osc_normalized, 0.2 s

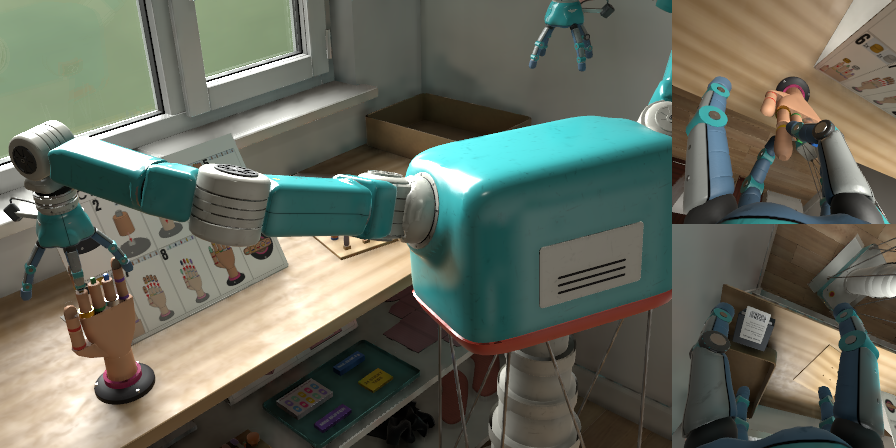R 437 -324 328, 0 0 -100, 0 100 0, 126, tips 0 -73 123, 72 0 123, 0 72 123, -72 0 123. L 132 751 223, 3 0 -100, 100 9 3, 11, tips 0 12 122, 75 0 122, 0 -12 122, -75 0 122. Base. Camera -936 692 797, 84 -28 -46, -35 -93 -7

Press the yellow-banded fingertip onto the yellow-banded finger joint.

[0.000, 0.000, 0.000, 0.000, 0.000, 0.000, -1.00, 0.000, 0.000, 0.000, 0.000, 0.000, 0.000, 0.000, 0.000, 0.000, 0.000, 0.000, 0.000, 0.001, 0.000, -0.011, 0.000, 0.000, 0.000, 1.00, 0.000, 0.000, 0.000, 0.000, 0.000, 0.000, 0.000, 0.000, 0.000, 0.000, 0.000, 0.000, 0.000, 0.000, 0.000]
